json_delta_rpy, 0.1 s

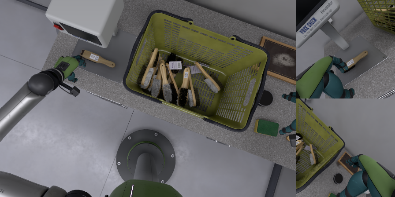R 440 -387 326, -1 0 -100, 100 -6 -1, 96, tips 15 -12 123, 21 106 124, 4 106 125, -13 107 122, -28 104 102. L 519 367 123, -1 1 -100, -97 22 1, 54, tips 15 -12 124, 24 -81 126, 6 -81 125, -10 -40 66, -21 -39 60. Camera 359 52 945, 11 0 -99, 14 -99 1

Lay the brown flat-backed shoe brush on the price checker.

{"done": true}
